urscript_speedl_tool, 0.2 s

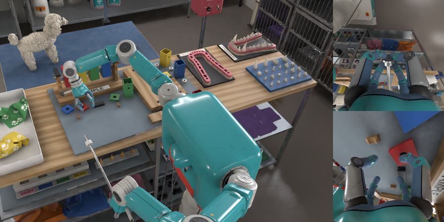R -346 1200 1284, 30 94 -17, 49 0 87, 63, tips 0 -38 123, 39 0 123, 0 38 123, -39 0 123. L -111 1132 662, -15 95 26, -28 21 -94, 16, tips 0 14 121, 14 0 122, 0 -15 122, -14 0 122. Base. Camera 1256, 4 69 73, 100 -6 0

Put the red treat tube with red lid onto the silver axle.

speedl(in_tool([0.034, 0.002, -0.040, 0.04, 0.45, 0.30]), a=5) # right
rq_move(127) # right
set_thumb([0.000, 0.000, 0.000]) # right
set_index([0.000, 0.000, 0.000]) # right
set_middle([0.000, 0.000, 0.000]) # right
set_ring([0.000, 0.000, 0.000]) # right
speedl(in_tool([0.000, 0.000, 0.000, 0.00, 0.00, 0.00]), a=5) # left
rq_move(254) # left
set_thumb([0.000, 0.000, 0.000]) # left
set_index([0.000, 0.000, 0.000]) # left
set_middle([0.000, 0.005, -0.005]) # left
set_ring([0.000, 0.000, 0.000]) # left
set_base([0.000, 0.000, 0.00])
